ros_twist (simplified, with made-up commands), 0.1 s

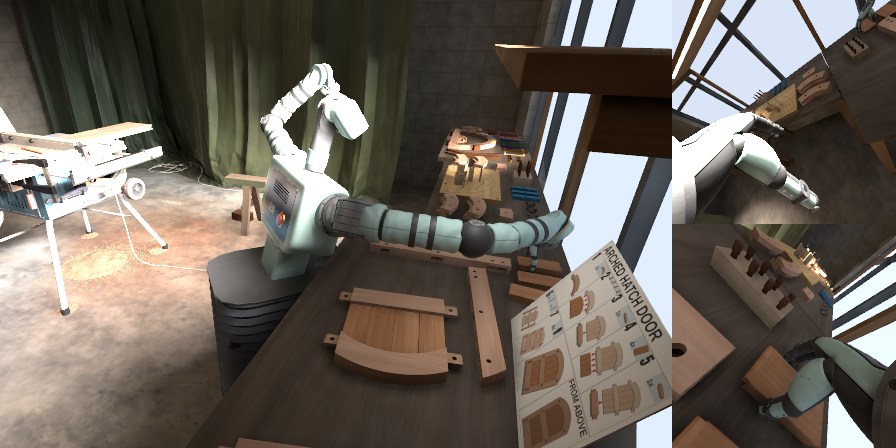R 691 -368 15, 0 0 -100, 69 72 0, 53, tips 13 6 105, 18 72 105, 4 72 105. L 397 390 347, 0 0 -100, -96 29 0, 81, tips 13 10 103, 18 -89 104, 3 -90 105. Base. Camera -321 -1054 641, 39 82 -43, 91 -42 1

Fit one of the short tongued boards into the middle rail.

right_twist: {linear: {x: 0.007, y: 0.001, z: 0.070}, angular: {x: 0.00, y: 0.00, z: 0.00}}
right_gripper: {position: 0.038}
right_thumb: {thumb_x: 0.000, thumb_y: 0.000, thumb_z: 0.000}
right_index: {index_x: 0.000, index_y: 0.000, index_z: 0.000}
right_middle: {middle_x: 0.000, middle_y: 0.000, middle_z: 0.000}
left_twist: {linear: {x: 0.000, y: 0.000, z: 0.000}, angular: {x: 0.00, y: 0.00, z: 0.00}}
left_gripper: {position: 0.081}
left_thumb: {thumb_x: 0.000, thumb_y: 0.000, thumb_z: 0.000}
left_index: {index_x: 0.000, index_y: 0.000, index_z: 0.000}
left_middle: {middle_x: 0.000, middle_y: 0.000, middle_z: 0.000}
cmd_vel: {linear: {x: 0.000, y: 0.000}, angular: {z: 0.00}}
